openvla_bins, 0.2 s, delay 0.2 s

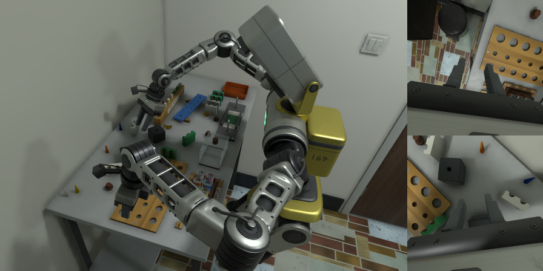R -251 -42 1170, -43 85 29, -64 -52 57, 37. L -201 194 784, -26 71 65, 21 -61 76, 37. Base. Camera 833, 6 -77 -64

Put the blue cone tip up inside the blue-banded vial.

106 113 148 124 146 150 86 128 128 128 128 128 128 87 128 128 128
